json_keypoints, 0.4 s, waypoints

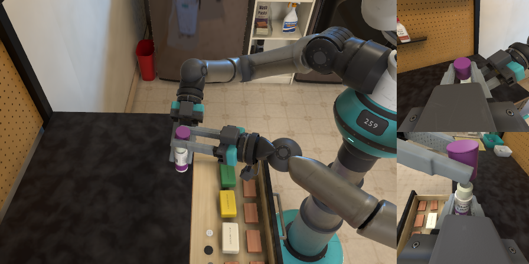R 450 -279 328, 69 53 -49, 61 -79 1, 31. L 447 -275 410, 43 -89 -15, -90 -44 1, 32. Camera 746 91 949, -46 -48 -74, -72 69 0
{"right": {"points": [367.5, -343.1, 386.8, 434.7, -259.3, 327.7, 465.8, -299.2, 328.1]}, "left": {"points": [395.9, -168.5, 428.0, 424.2, -286.6, 410.3, 470.8, -264.1, 409.8]}}

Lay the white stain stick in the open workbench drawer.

{"right": {"points": [366.9, -343.0, 386.5, 444.3, -271.5, 328.3, 456.5, -287.3, 328.5]}, "left": {"points": [393.5, -172.0, 424.1, 435.8, -282.7, 402.4, 453.9, -273.9, 402.4]}}
